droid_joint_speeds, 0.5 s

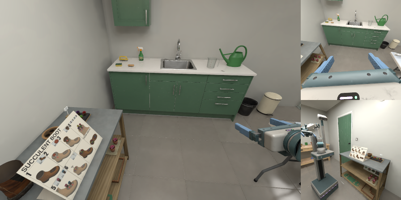R joints 23 -29 -35 137 60 43 76, 328 -224 507, 92 -2 -40, 3 -99 12, 110. Torso joints 592. Base. Camera 12 146 823, 83 -4 -55, -5 -100 0

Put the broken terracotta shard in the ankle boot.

[0.00, 0.01, 0.00, 0.00, 0.00, 0.00, 0.00, 0.00, 0.000, 0.101, -0.003, -0.115]
